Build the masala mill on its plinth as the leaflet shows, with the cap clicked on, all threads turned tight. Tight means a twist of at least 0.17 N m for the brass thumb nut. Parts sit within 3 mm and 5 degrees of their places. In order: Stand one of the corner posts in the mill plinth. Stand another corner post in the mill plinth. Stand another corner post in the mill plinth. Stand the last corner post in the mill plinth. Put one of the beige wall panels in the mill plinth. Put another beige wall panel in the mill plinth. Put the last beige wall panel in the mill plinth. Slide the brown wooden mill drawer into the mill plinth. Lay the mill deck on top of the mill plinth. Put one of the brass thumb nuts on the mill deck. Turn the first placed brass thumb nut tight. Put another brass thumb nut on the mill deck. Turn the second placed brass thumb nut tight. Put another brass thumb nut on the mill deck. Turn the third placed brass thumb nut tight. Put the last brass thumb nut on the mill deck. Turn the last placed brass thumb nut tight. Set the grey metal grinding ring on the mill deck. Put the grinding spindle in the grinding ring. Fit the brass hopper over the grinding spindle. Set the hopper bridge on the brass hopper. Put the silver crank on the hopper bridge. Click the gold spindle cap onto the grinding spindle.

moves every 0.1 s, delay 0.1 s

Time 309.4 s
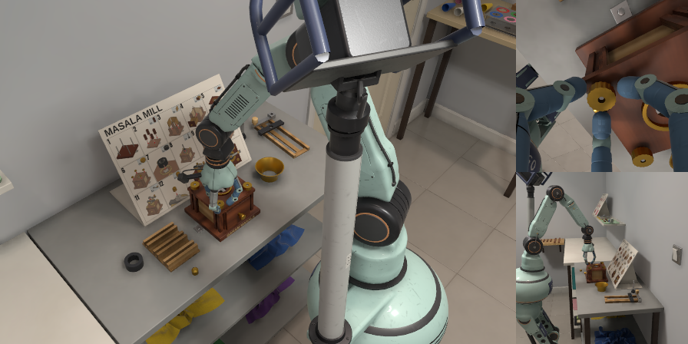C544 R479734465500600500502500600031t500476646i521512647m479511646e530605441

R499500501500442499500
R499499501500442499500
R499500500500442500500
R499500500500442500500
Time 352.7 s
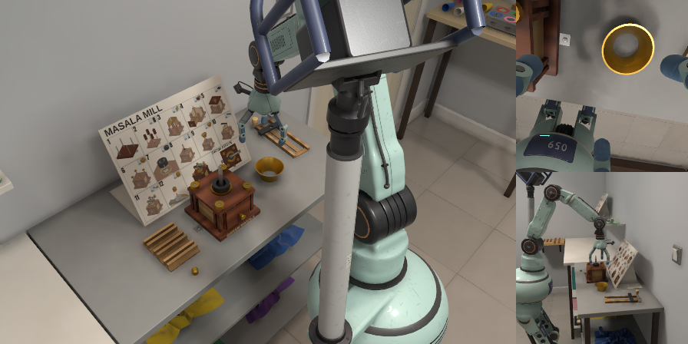C544 R509719519498600497590503543109t500437647i554531646m445531647e543607459

R511548512503501499500
R506544506
R502535502
R500519500
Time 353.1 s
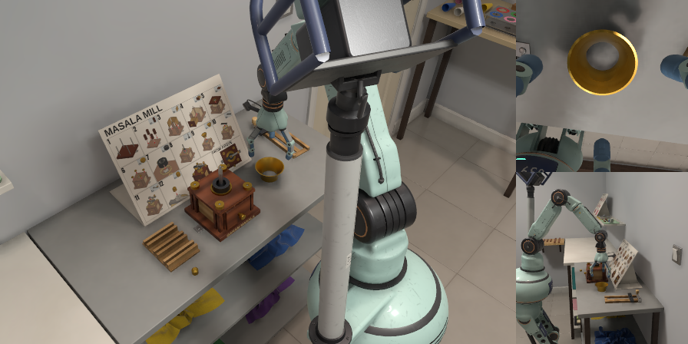C544 R514738523499600499591501542109t500437647i554531646m445531647e540614469

R500506499501500500500
hold
hold
hold
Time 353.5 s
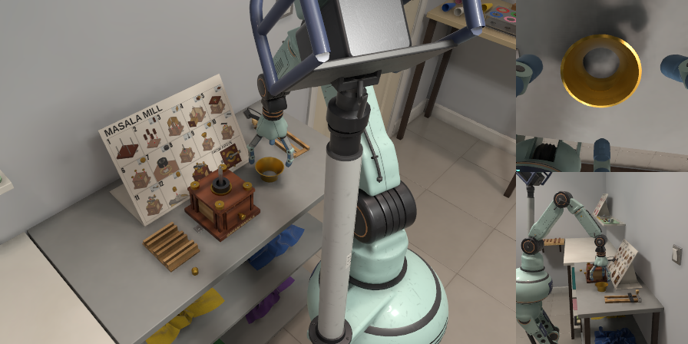C544 R514741523500600500591501542109t500437647i554531646m445531647e539614470

hold
R499509500t500503500i497499500m502499500
R498519499501500499500t500507500i492496501m507496501
R499523500t500503500i498499500m501499500
R500521500500500500500t500505500i495497500m505497500
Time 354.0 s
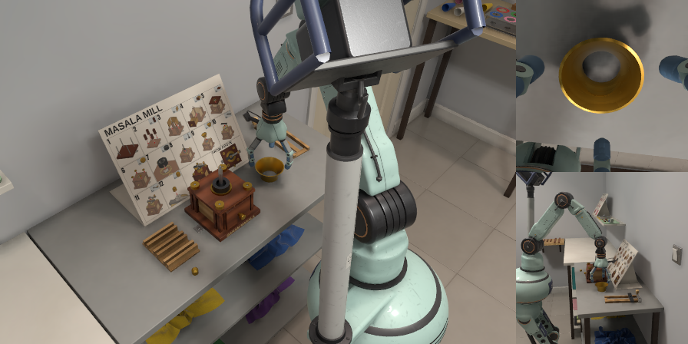C544 R513746523500600501591499542101t500441647i550529647m449530647e537618473

R500513500t500498500i499499500m501500500
R500505500t500503500i494496500m506497500
Rt500498500i503501500m499501500
Rt500504500i496498500m503498500
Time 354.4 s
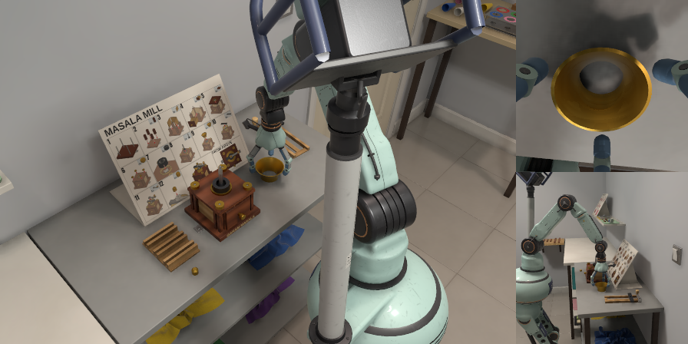C544 R513751523500600500591500542095t500443647i546527647m452528647e536620475

Rt500504500i496498500m503498500
Rt500505500i496498500
Rt500503500i496498500m503498500
Rt500503500i496498500m504498500
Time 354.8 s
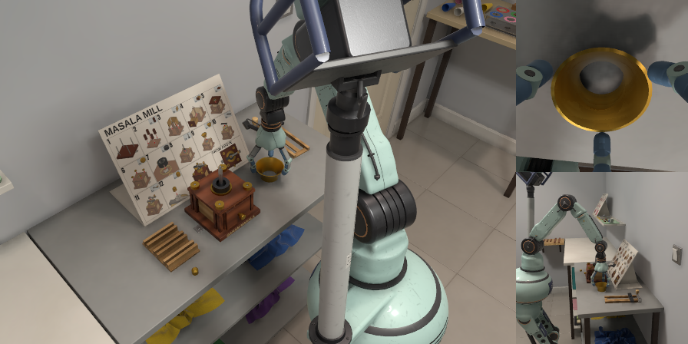C544 R513751523500600500591500542088t500447647i544525647m455526647e536619475

Rt500503500i500500499
Rt500504500i501500500m499500500
Rt500502500i496498500m503498500
Rt500505500i492495500m507496499
Ri492495499m508495499
Rt500506499i492495499m508495499
Rt500507499i492495499m508496499
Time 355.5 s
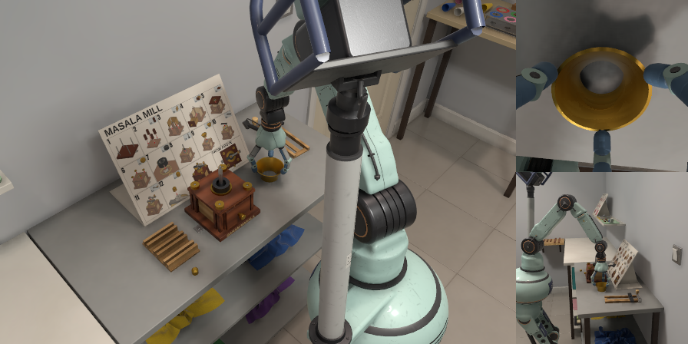C544 R513751523500600500591500542079t500451647i539523646m459524646e536619475

Rt500507499i492495499m507496499
Rt500506499i491495498m508496499
Rt500505500i489495499m509495499
R500500499t500505499i489495498m510495498
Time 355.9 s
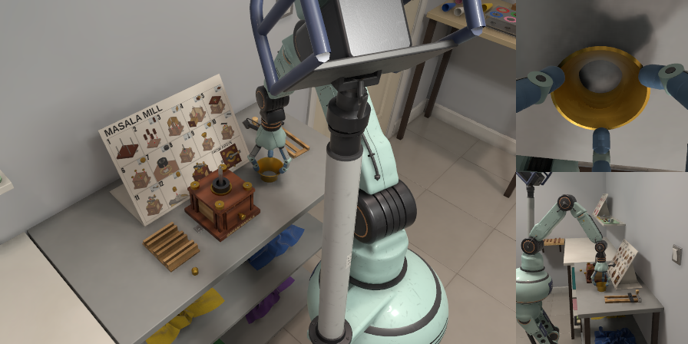C544 R513751523500600500591500542073t500456646i539521646m461522646e536619475

R500488499
R499472499m510495499
R499457499500499500500
R498448497
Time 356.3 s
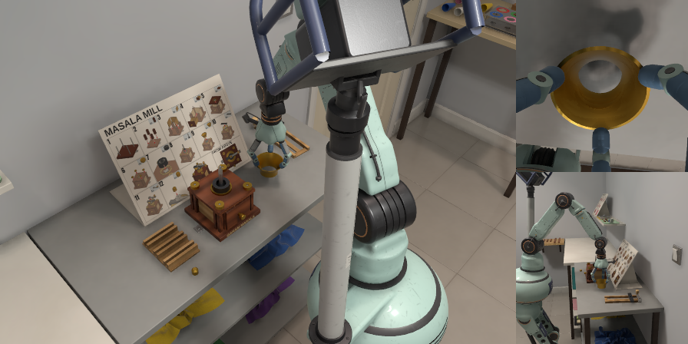C544 R513740523500600500591500542073t500456646i538521646m460522646e539614469

R496446496500499500500
R494446493500498500500
R491448490
R487449486499499500500
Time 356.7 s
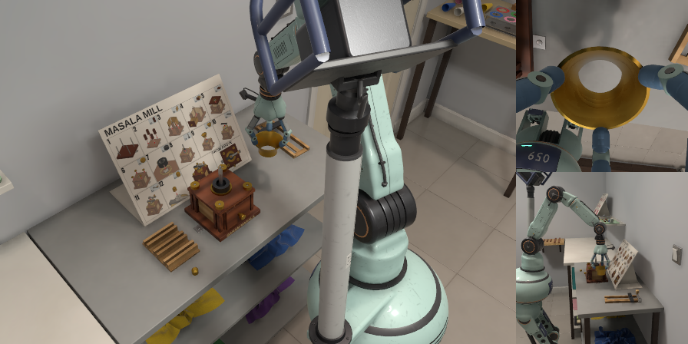C544 R510716520500600501590500544072t500456646i538521646m460522647e544605456

R482453481499499500500
R478460475
R472472469500498500500
R467482464
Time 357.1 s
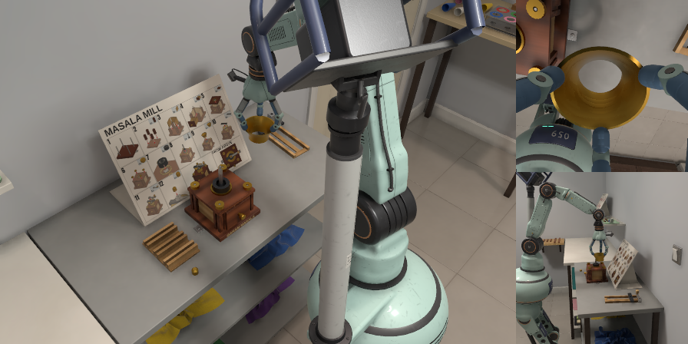C544 R501699509500600501589500546072t500456646i538521646m460522647e547600444

R464492461499499501500
R464499459499499501500
R464505460499498501500
R465510462
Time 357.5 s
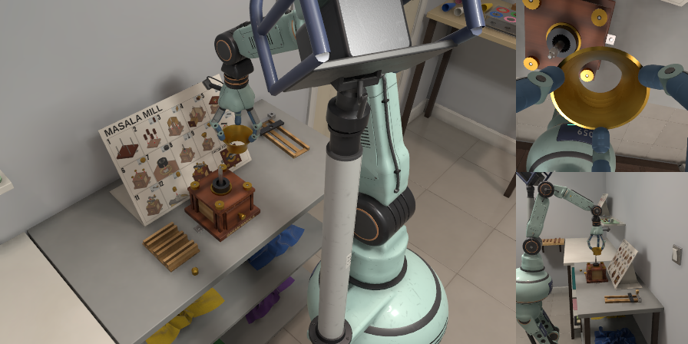C544 R485698491499600500588500548072t500456646i538521646m460522647e546599439

R475526473
R487540486500499500500
R495542495
R499535499
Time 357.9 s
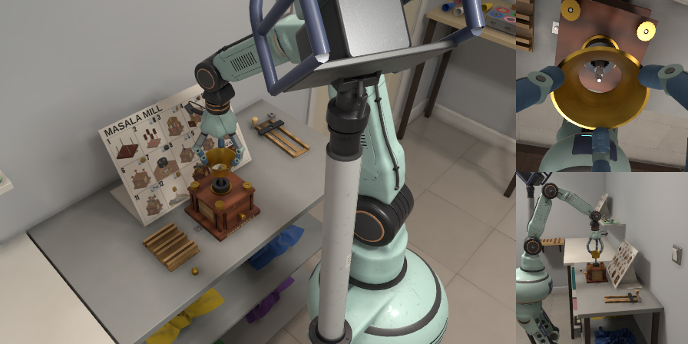C544 R478712483500600500587500549072t500456646i538521646m460522647e538602442

R500520500499500501500
hold
R501500500
hold
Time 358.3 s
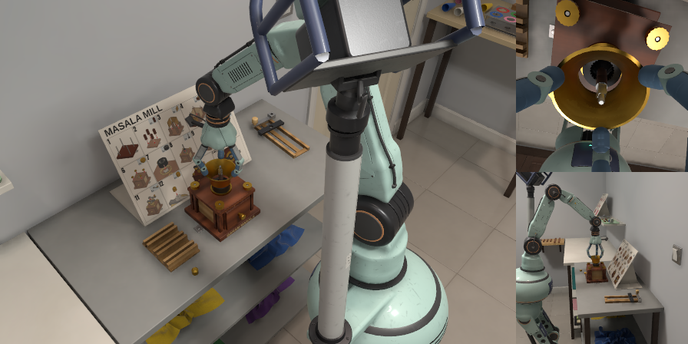C544 R478717483499600499587501549072t500456646i538521646m460522647e536603443

hold
hold
R499503501501500499500
R499506501501500498500
R499506501
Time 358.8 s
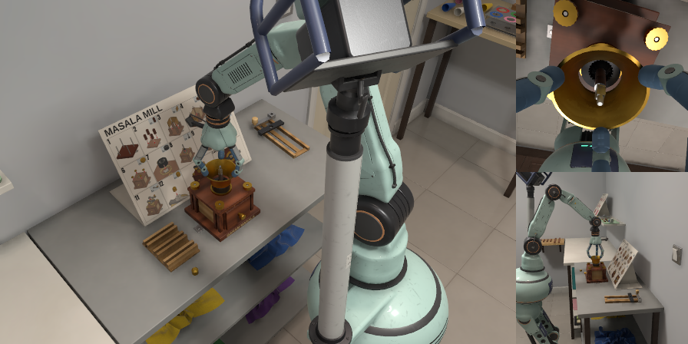C544 R478719484501600500587499549072t500456646i538521646m460522647e535604444

R499505501500500499500
R500505500
R500505500
R500505500
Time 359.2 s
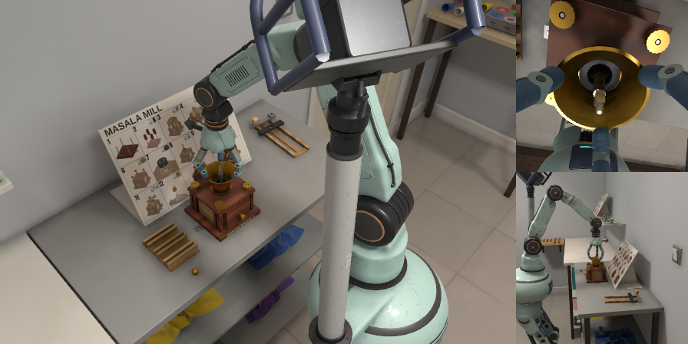C544 R478720484502600500587499549072t500456646i538521646m461522646e534604445

hold
hold
R500499499
R500495499
R500494500
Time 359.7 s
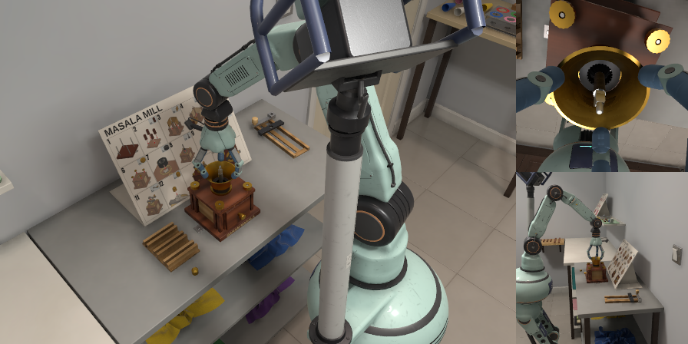C544 R478720484502600500587498549072t500456646i538521646m460522647e534604444

hold
hold
hold
R500500500
R500501499
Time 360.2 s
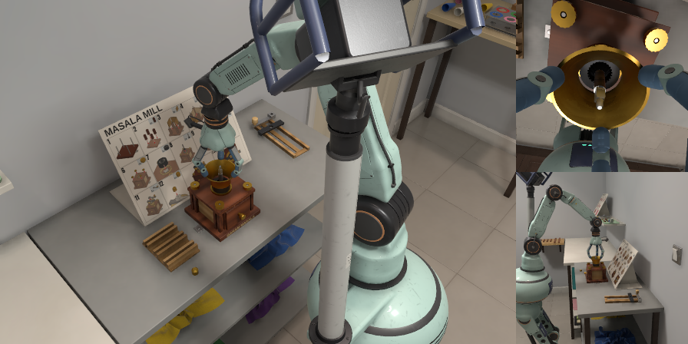C544 R478719484502600500587499549072t500456646i538521646m461522647e535604444

R500503499
R500505500
R500506500
R500505500
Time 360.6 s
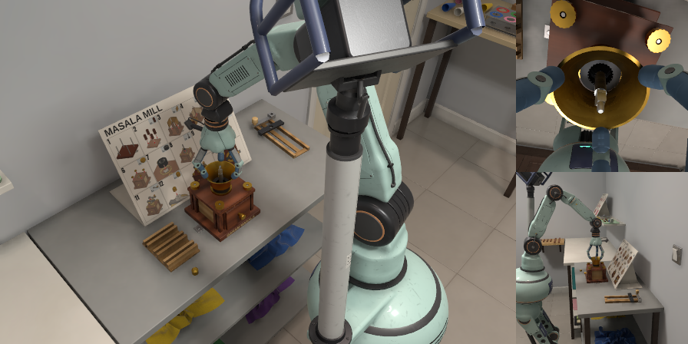C544 R478720484502600500587498549072t500456646i538521646m460521647e534604444

R500505500
hold
hold
R501499500
R501495500
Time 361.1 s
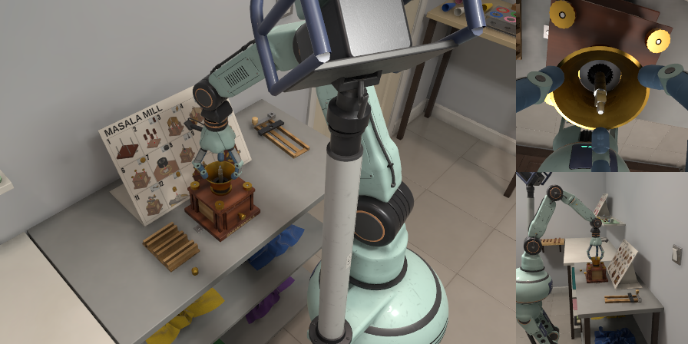C544 R478720484502600500587498549072t500456646i538521646m460521647e534604444

R500494500
hold
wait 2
R500500501
R500501501
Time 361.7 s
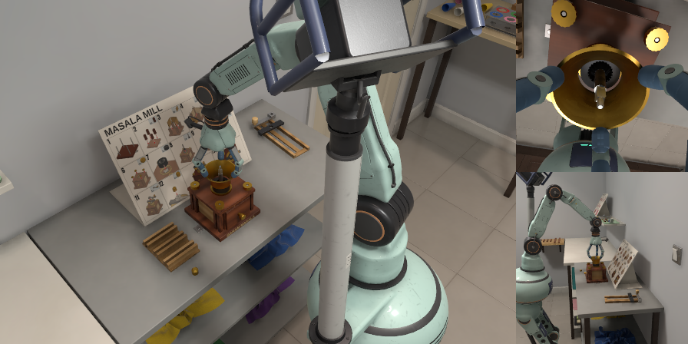C544 R478719484502600500587499549072t500456646i538521646m460521647e535604444

R500503500
R500505500
R500505500
R500505500
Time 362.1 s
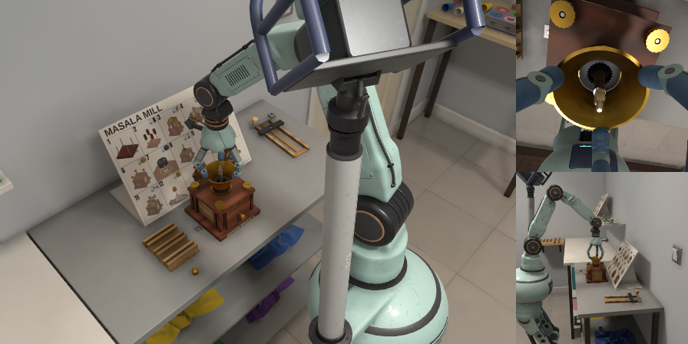C544 R478720484502600500587499549072t500456646i538521646m460521647e534604445

R500505500
hold
hold
R500499500
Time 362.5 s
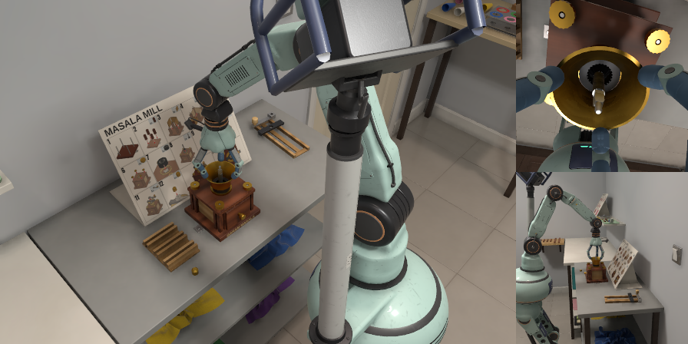C544 R478720484502600500587498549073t500456646i538521646m460521646e534604445

R500495500
R500494500
hold
hold
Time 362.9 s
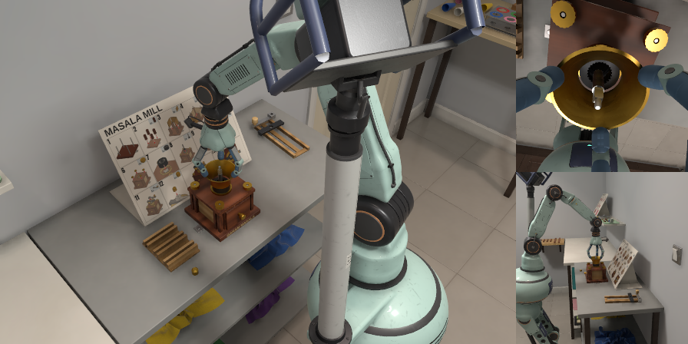C544 R478719484502600500587499549072t500456646i538521646m460521647e535604444

hold
R500500500
R501501500
R501503500
R500505500
R500506500
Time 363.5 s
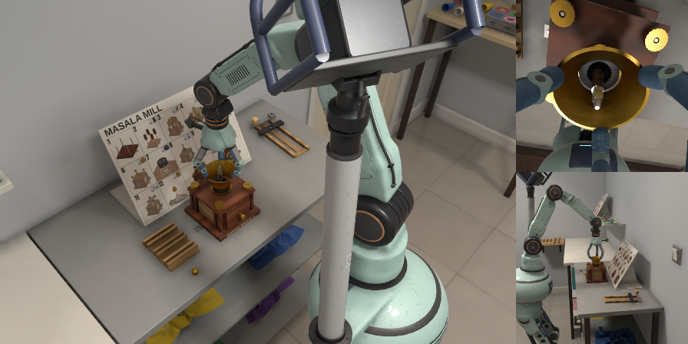C544 R478719484502600500587499549072t500456646i538521646m460521647e534604444

R500505500
R500505500
hold
R500505499500500500500
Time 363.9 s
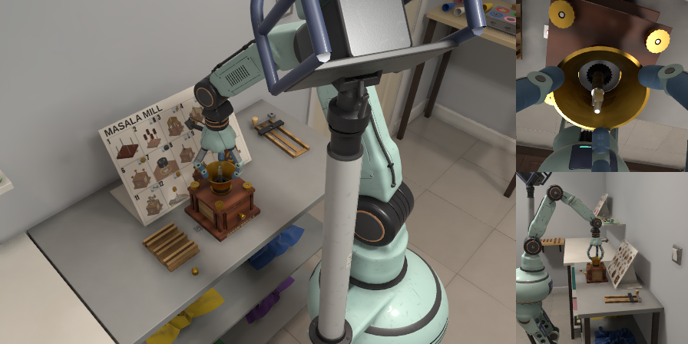C544 R478720484502600500587499549072t500456646i538521646m460521646e534604445

hold
R500504500
R500496500
R500490500
